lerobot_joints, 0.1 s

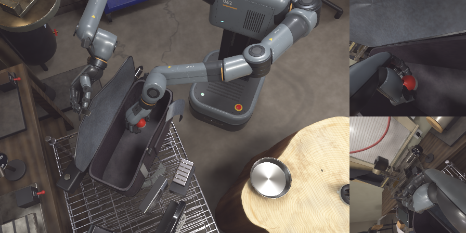R joints 73 90 -62 87 -108 31 -38, 736 -339 374, 82 56 -7, 46 -74 -49, 9, tips 18 43 122, 25 59 123, 6 77 124, -14 63 120. L joints 98 4 -87 55 77 -55 36, 644 -221 133, 3 15 -99, -77 63 7, 34, tips 17 -20 123, 26 -71 124, 6 -70 125, -14 -65 121. Torso joints 488. Camera 970 107 1219, -34 -18 -92, -40 92 -3
{"right_j1.pos": 72.9, "right_j2.pos": 89.6, "right_j3.pos": -61.9, "right_j4.pos": 87.2, "right_j5.pos": -107.5, "right_j6.pos": 31.4, "right_j7.pos": -37.9, "right_grip.pos": 9, "right_thumb_x.pos": 18.3, "right_thumb_y.pos": 42.9, "right_thumb_z.pos": 122.2, "right_index_x.pos": 24.6, "right_index_y.pos": 59.1, "right_index_z.pos": 123.3, "right_middle_x.pos": 5.6, "right_middle_y.pos": 77.1, "right_middle_z.pos": 124.4, "right_ring_x.pos": -14.1, "right_ring_y.pos": 63.4, "right_ring_z.pos": 120.5, "left_j1.pos": 98.5, "left_j2.pos": 4.0, "left_j3.pos": -87.2, "left_j4.pos": 54.5, "left_j5.pos": 77.3, "left_j6.pos": -55.2, "left_j7.pos": 35.7, "left_grip.pos": 35, "left_thumb_x.pos": 16.7, "left_thumb_y.pos": -20.2, "left_thumb_z.pos": 123.5, "left_index_x.pos": 25.7, "left_index_y.pos": -71.0, "left_index_z.pos": 124.5, "left_middle_x.pos": 5.6, "left_middle_y.pos": -70.2, "left_middle_z.pos": 124.7, "left_ring_x.pos": -14.2, "left_ring_y.pos": -64.7, "left_ring_z.pos": 121.0, "t1.pos": 487.7}

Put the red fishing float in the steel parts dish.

{"right_j1.pos": 72.8, "right_j2.pos": 89.5, "right_j3.pos": -62.1, "right_j4.pos": 87.1, "right_j5.pos": -106.8, "right_j6.pos": 31.4, "right_j7.pos": -38.5, "right_grip.pos": 0, "right_thumb_x.pos": 21.4, "right_thumb_y.pos": 59.6, "right_thumb_z.pos": 114.3, "right_index_x.pos": 23.6, "right_index_y.pos": 51.1, "right_index_z.pos": 120.3, "right_middle_x.pos": 5.6, "right_middle_y.pos": 69.7, "right_middle_z.pos": 122.8, "right_ring_x.pos": -14.0, "right_ring_y.pos": 63.5, "right_ring_z.pos": 120.4, "left_j1.pos": 102.8, "left_j2.pos": 5.9, "left_j3.pos": -84.1, "left_j4.pos": 55.0, "left_j5.pos": 81.1, "left_j6.pos": -59.5, "left_j7.pos": 33.3, "left_grip.pos": 20, "left_thumb_x.pos": 17.7, "left_thumb_y.pos": -30.0, "left_thumb_z.pos": 122.3, "left_index_x.pos": 24.7, "left_index_y.pos": -64.0, "left_index_z.pos": 123.5, "left_middle_x.pos": 5.6, "left_middle_y.pos": -67.4, "left_middle_z.pos": 124.1, "left_ring_x.pos": -14.6, "left_ring_y.pos": -64.6, "left_ring_z.pos": 121.1, "t1.pos": 486.2}
